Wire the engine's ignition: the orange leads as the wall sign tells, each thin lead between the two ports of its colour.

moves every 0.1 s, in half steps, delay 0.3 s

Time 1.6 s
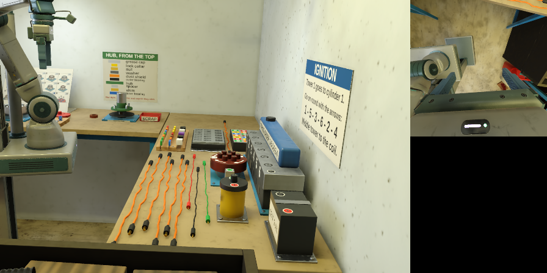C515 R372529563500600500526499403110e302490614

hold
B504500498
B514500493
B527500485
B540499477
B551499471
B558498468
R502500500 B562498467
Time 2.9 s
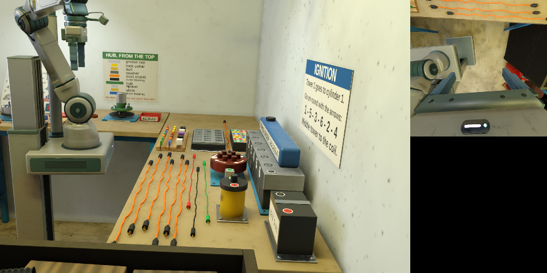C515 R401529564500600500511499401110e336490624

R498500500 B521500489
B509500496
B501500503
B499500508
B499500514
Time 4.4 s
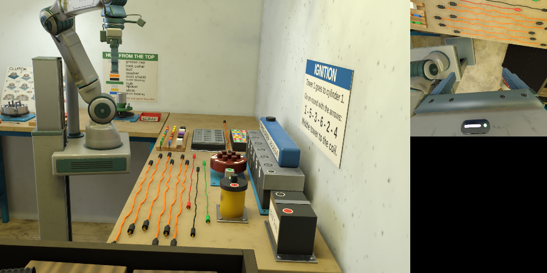C515 R428529571500600500523500403110e359490624

B500500565
B500500569
B500500573
B500500576
B500500579
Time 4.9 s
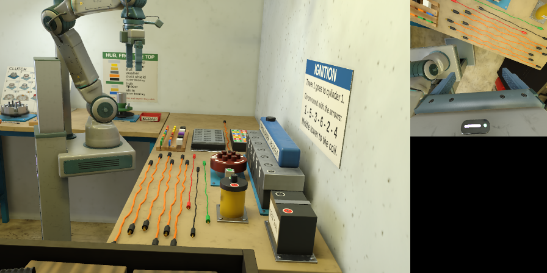C515 R443529585500600500546500411110e364490619

B500500581
B500500583
B500500585
B500500587
B500500588
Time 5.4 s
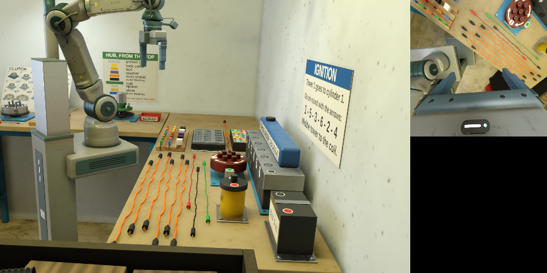C515 R456529605500600500570500429110e370490614

B500500589
B500500589
B500500589
B500500589
B500500588
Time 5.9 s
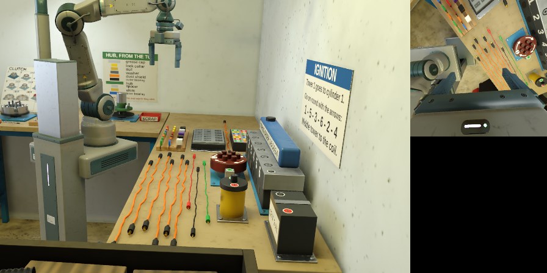C515 R462529631500600500589500455110e378490612

B500500587
B500500586
B500500585
B500500583
B500500580
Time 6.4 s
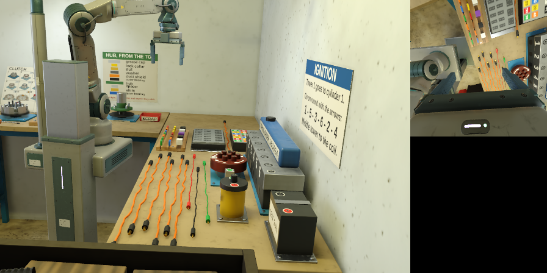C515 R460529657500600500599500485110e386490612

B500500577
B500500574
B500500571
B500500568
B500500564
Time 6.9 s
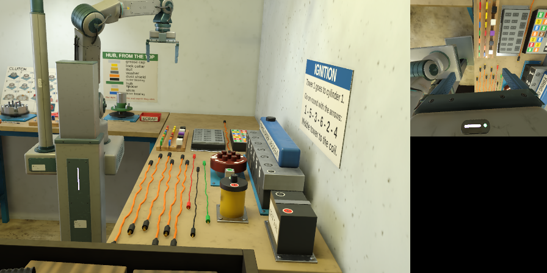C515 R451529679500600500599500515110e393490615

B500500560
B500500556
B500500552
B500500547
B500500542
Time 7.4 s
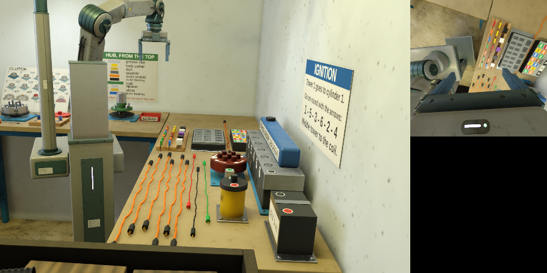C515 R441529693500600500594500535110e397490618

B500500537
B500500532
B500500526
B500500521
R502500498 B500500516
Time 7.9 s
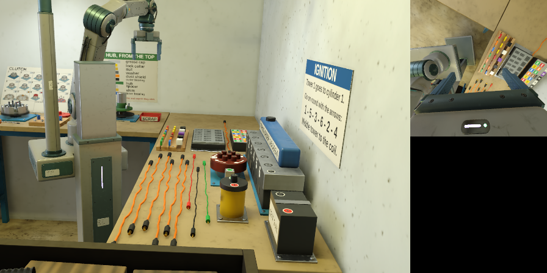C515 R431529703500600500586500551110e401490621

B500500511
B500500506
B497500498
B491500487
B482500473
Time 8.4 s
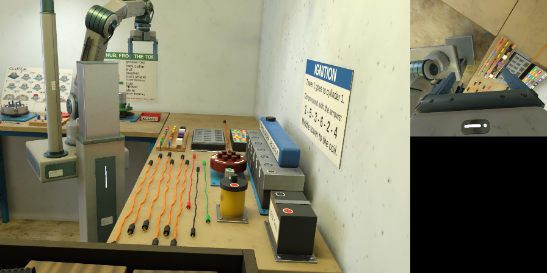C515 R427529705500600500583500556110e402490622

B473501459
B465501448
R502500498 B458502439
R502500498 B452503433
B448503426
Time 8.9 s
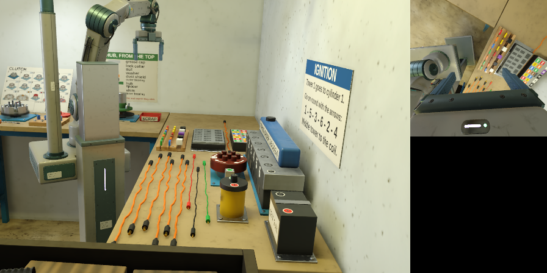C515 R440529691500600500589500546110e406490611

B446504423
B445504421
B446504422
B448504426
B451504431
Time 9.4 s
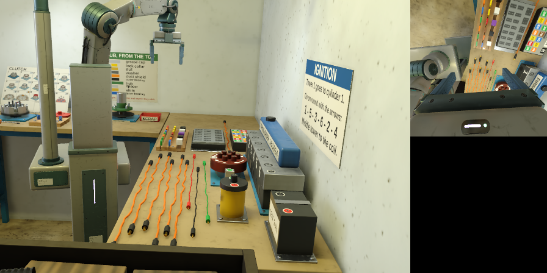C515 R464529648500600500598500521110e410490581

B456503439
B463502450
B470502460
B479501471
B488501484
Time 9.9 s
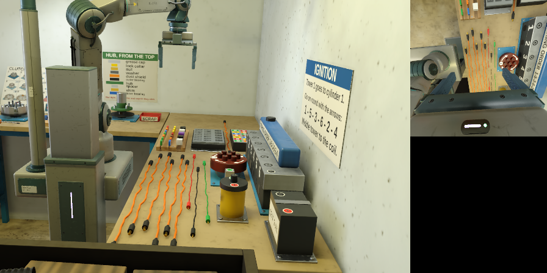C515 R476529605500600500600500496110e407490553

R499500506 B498501495
B511501499
B527501500
R501500504 B541501497
B552500495
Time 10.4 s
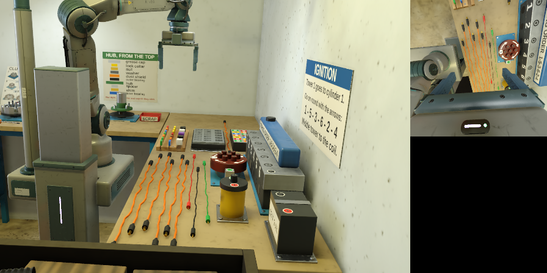C515 R477529596501600500600500491110e405490548

B557500494
B559500496
B555500498
B548500498
B536500498
